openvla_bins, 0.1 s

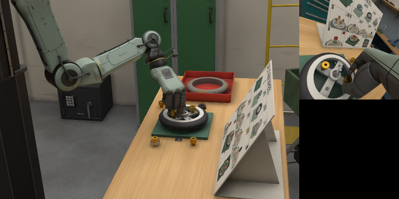R 89 41 1703, 4 91 40, 50 33 -80, 14, tips 19 33 149, 20 79 150, 8 53 80, -13 50 72. Camera 804, -5 -91 -41

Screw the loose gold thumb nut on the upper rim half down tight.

130 127 129 127 112 121 29 128 128 128 128 128 128 128 125 130 128 129 129
